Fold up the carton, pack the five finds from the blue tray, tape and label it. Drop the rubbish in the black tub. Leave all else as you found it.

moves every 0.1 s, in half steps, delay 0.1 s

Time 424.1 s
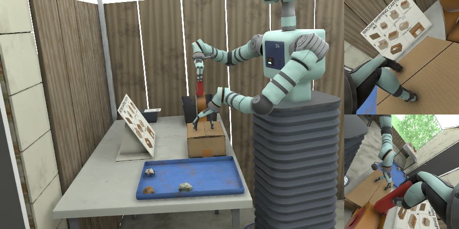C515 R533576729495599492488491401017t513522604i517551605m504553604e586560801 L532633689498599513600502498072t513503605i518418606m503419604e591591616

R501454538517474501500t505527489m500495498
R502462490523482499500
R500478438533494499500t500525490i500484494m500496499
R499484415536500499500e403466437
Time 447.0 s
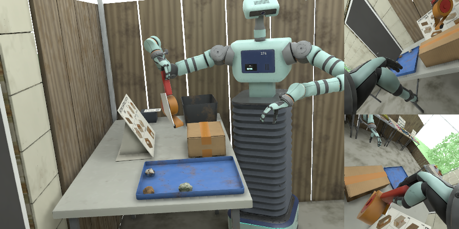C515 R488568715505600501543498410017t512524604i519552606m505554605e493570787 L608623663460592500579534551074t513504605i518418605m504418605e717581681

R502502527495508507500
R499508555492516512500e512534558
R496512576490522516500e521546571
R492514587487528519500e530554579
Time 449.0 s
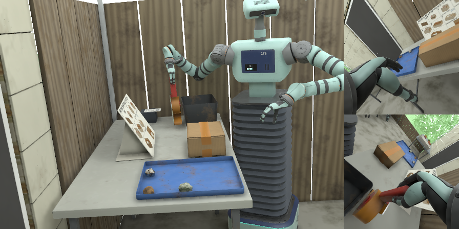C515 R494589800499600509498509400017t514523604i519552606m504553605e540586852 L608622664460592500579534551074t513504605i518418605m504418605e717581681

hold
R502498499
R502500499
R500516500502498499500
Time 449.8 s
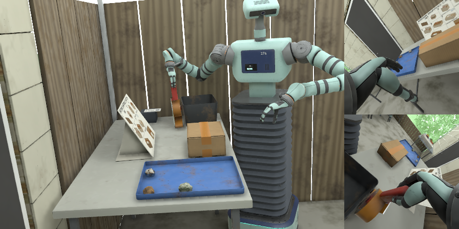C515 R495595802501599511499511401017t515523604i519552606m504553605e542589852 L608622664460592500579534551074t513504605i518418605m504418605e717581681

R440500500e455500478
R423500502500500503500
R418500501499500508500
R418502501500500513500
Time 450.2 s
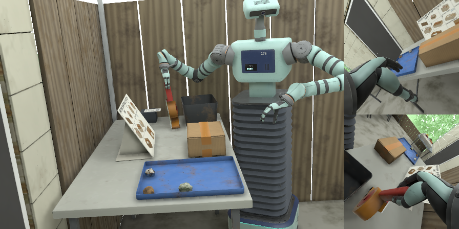C515 R483596802501599510499510401017t515523604i519552606m504553605e534589848 L608622664460592500579534551074t513504605i518418605m504418605e717581681

R419506500500502516500e455518449
R418516501500502518500t501524491e457526439
R412524501501500520500e459518445
R412530501501500520500e461518441
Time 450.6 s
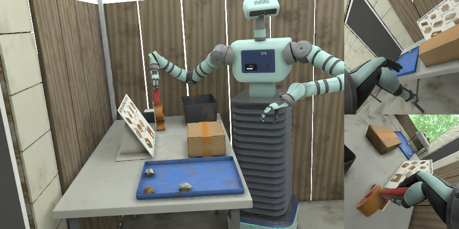C515 R462598802489599508498507400017t515523604i519553606m504553605e521592834 L609622664460592500579534551074t513504605i518418605m504418605e717581681

R413538502504500520500
R412552504505502522500
R416562503507502520500
R448550500510500512500
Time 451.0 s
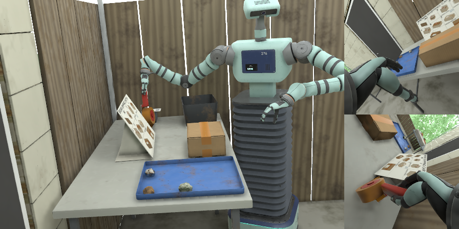C515 R442605802476597502497502400019t520525603i518558606m504554605e513596818 L609622664460592500579534551074t513504605i518418605m504418605e717581681

Rt494521493
hold
R501510504514502501500t491520493
hold
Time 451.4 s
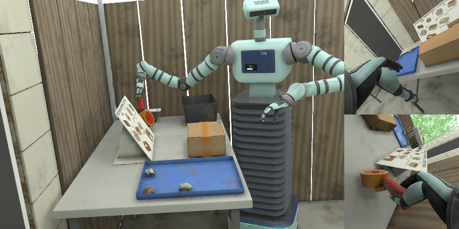C515 R438609802472596502497501400018t523526603i517560606m504553605e512596816 L609622664460592500579534551074t513504605i518418605m504418605e717581681

R498510501
R500510503t490520494
R501506510506502498500
R501502520500504497500
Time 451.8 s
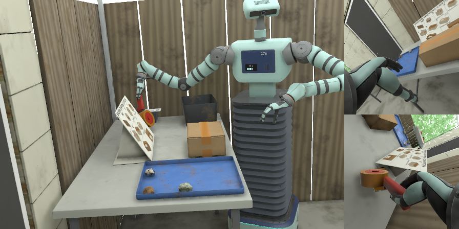C515 R438609802471596503497502400018t523526603i517560606m504553605e512597816 L609622664460592500579534551074t513504605i518418605m504418605e717581681

R501498533499510498500t489519493e504498507
R502494543496516498500
R500494544493526498500
R501496541493534495500
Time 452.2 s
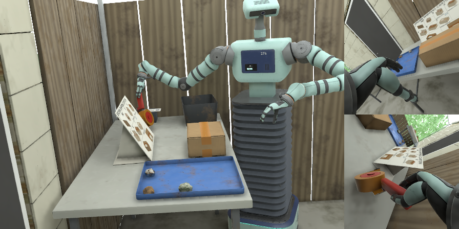C515 R438608808472596497489494401018t519525604i518558606m504553605e513596818 L608622664460592500579534551074t513504605i518418605m504418605e717581681

R497500531498538494500t496522492
R495500519505538493500
R495502507513538494500e505514488
R494504500520536496500t500524492i498481493m500493497e505518481
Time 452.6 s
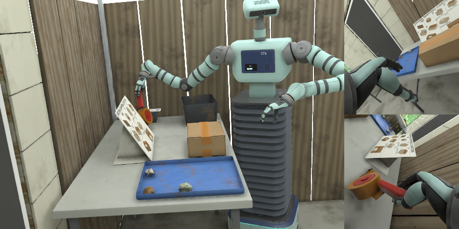C515 R437607815476597500462491408018t513523604i519556606m504553605e516599820 L608622664460592500579534551074t513504605i518418605m504418605e717581681

R495504494523534496500
R496506493523530496500t502524492i498480493
R499506496517518499500
R499504498
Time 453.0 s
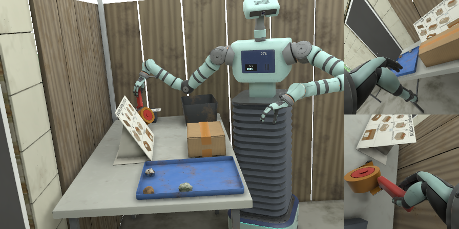C515 R436608815481596519439504421019t513522604i518555606m504552604e517602816 L609622664460592500579534551074t513504605i518418605m504418605e717581681

Rt502525491m500496498
hold
R502502499503502497500t503526491
R500504500504514489500
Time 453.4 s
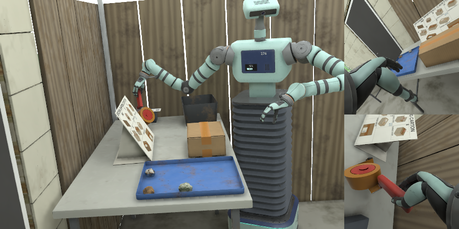C515 R436608815481596522437506422019t514522605i518555606m504551604e517602816 L609622664460592500579534551074t513504605i518418605m504418605e717581681

R497506503503526479500
R497506505505528475500
R497506505508526475500
R497506505510516478500
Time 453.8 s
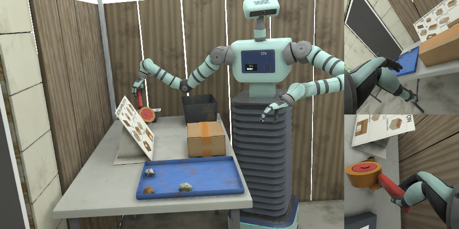C515 R436609816497597525427515433018t516522605i518555606m504551604e514599816 L609622664460592500579534551074t513504605i518418605m504418605e717581681

R498506504510500481500t501525491m500498500
R503506500509474489500e488484495
R505508496509454498500
R503510495508454501500m500497499
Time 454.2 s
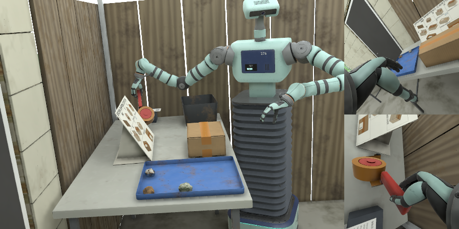C515 R436610817509595531430528434018t521522605i517556606m504549604e510595815 L608622664460592500579534551074t513504605i518418605m504418605e717581681

R503510495507460502500
R503506495504464502500t493525491
R503506495503468500500
R503504497503480500500
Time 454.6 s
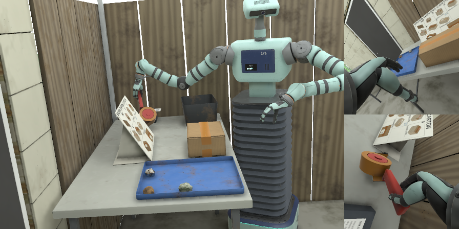C515 R436611815495594534453528416016t524523604i517557606m504547603e511595816 L608622664460592500579534551074t513504605i518418605m504418605e717581681

R502502499t490524491
hold
R503502500503498497500
R503500500502500499500
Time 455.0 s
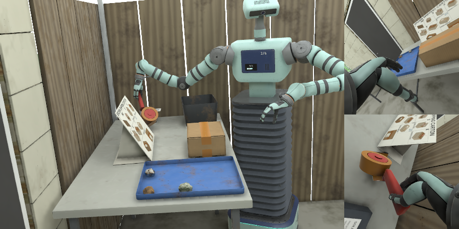C515 R436612815491594534460528413016t524523604i517557606m504547603e511595816 L608622664460592500579534551074t513504605i518418605m504418605e717581681

R505488506490508503500t489524491i500478492
R507476512477518506500
R511468509477526504500e504506502
R517462504482530497500i501479493m500495498
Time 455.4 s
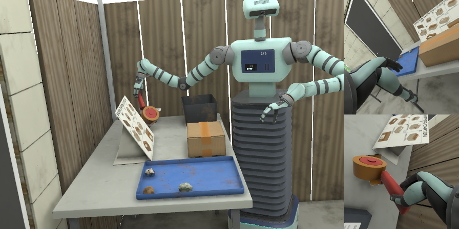C515 R437609816490596525453517414017t519524604i516556606m503550604e512596817 L608622664460592500579534551074t513504605i518418605m504418605e717581681

R525458495483528496500
R532458489483524496500
R541456484483514496500t503524491i499483494m501492497
R551456480485502494500
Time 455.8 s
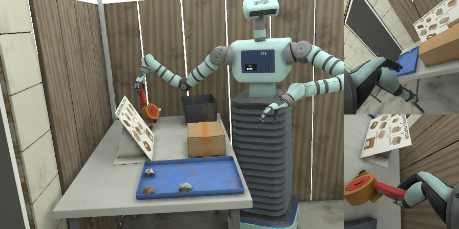C515 R442601814495599512436507424017t510523604i519553606m503552604e514598819 L608622664460592500579534551074t513504605i518418605m504418605e717581681

R559458477485490492500t506525491i499485494m501492496
R565462474487480490500e532478570
R572470474492474494500t506525491i499486495m500491496e535480567
R576478475496470495500
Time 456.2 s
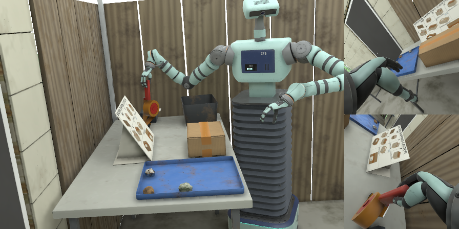C515 R454592809499600502440501420016t511523604i519552606m504552604e520596830 L608622664460592500579534551074t513504605i518418605m504418605e717581681

R579484479499468496500t507525491
R578492481502466496500
R575498484502466496500
R572500489503466495500
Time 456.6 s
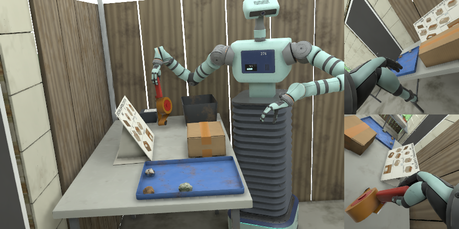C515 R471589804500600503460502408016t515523605i519553606m504551604e529593841 L608622664460592500579534551074t513504605i518418605m504418605e717581681

R569502492503468495500
R563502491503468497500
R555502493503470497500t504525490i498485494m500493497e528478531
R544502497503476497500e526472531
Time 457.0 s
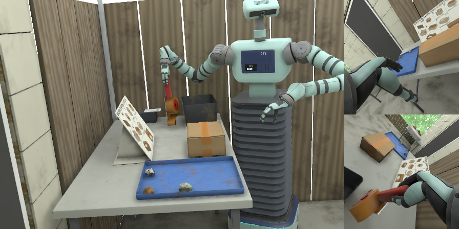C515 R487590802500600506486506401016t517523605i519553606m504551604e538589850 L608622664460592500579534551074t513504605i518418605m504418605e717581681

R533502499503482497500e518482521
R521502500500486497500e509492511
R512500498e506496508
hold
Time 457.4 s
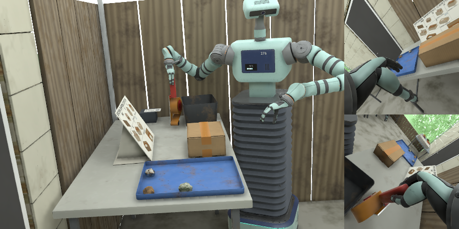C515 R493590802500600507498507400015t519523604i518553606m504550604e541587852 L608622664460592500579534551074t513504605i518418605m504418605e717581681

hold
hold
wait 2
R499496498
hold
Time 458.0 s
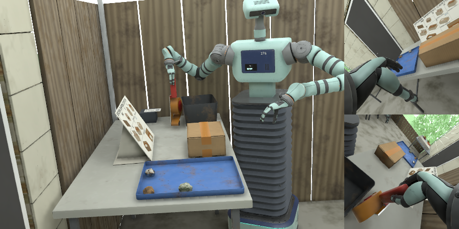C515 R493590802500600507498507400015t519523604i518553606m504550604e541587852 L608622664460592500579534551074t513504605i518418605m504418605e717581681

hold
hold
R502512499500498500500
R499524498
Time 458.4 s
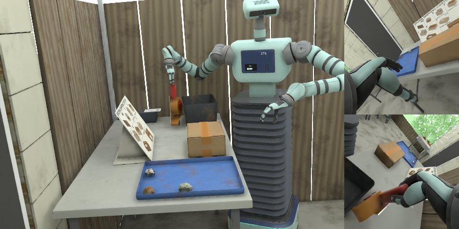C515 R493591801500600507499507400015t519523604i518553606m504550604e540587852 L608622664460592500579534551074t513504605i518418605m504418605e717581681

R496524498502498499500
R492518499
R480512501500498500500
R469506500500496500500
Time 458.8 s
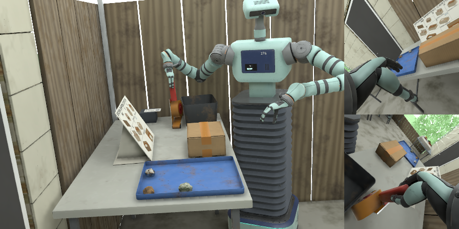C515 R491596801501600507500507400015t519523604i518553606m504550603e541590851 L608622664460592500579534551074t513504605i518418605m504418605e717581681

R457504499500496503500
R448506500498496504500
R441504498498496504500
R434504496500496506500
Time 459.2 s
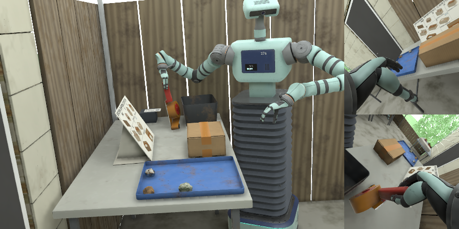C515 R481597801499600505503505400015t519523604i518553606m504550603e534590847 L609622664460592500579534551074t513504605i518418605m504418605e717581681

R429504497499496508500
R432504497498496510500
R459502498
R487500497501500504500t500525490
